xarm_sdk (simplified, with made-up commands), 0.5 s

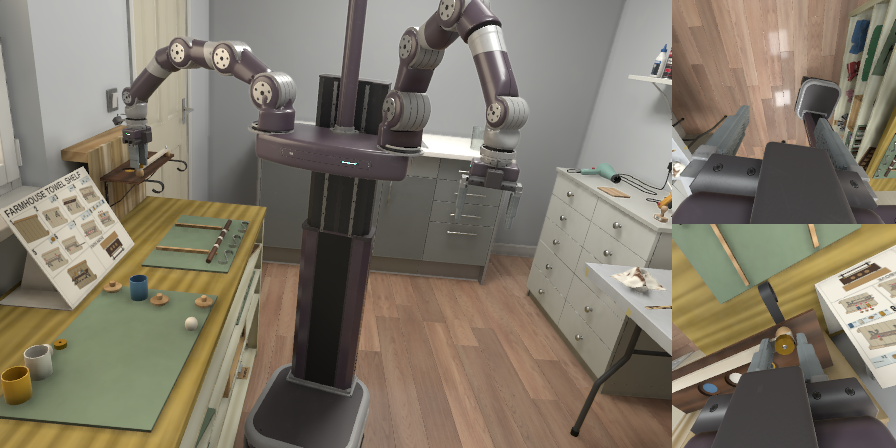R -37 -704 261, 0 1 -100, 100 1 0, 36. L 337 414 405, 0 0 -100, 0 -100 0, 94. Base. Camera 1365 314 739, -91 -20 -37, -25 96 10
right.set_servo_cartesian([-36.9, -703.8, 261.4, -180.0, -0.4, 90.4])
right.set_gripper_position(328)
left.set_servo_cartesian([337.2, 413.9, 405.1, -179.9, 0.0, 0.0])
left.set_gripper_position(850)
base.move(0.0, 0.0, 0.0)

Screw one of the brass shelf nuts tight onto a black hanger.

right.set_servo_cartesian([-36.8, -704.1, 261.2, -180.4, -0.3, 125.8])
left.set_servo_cartesian([337.2, 414.2, 405.0, -179.9, 0.0, 0.0])
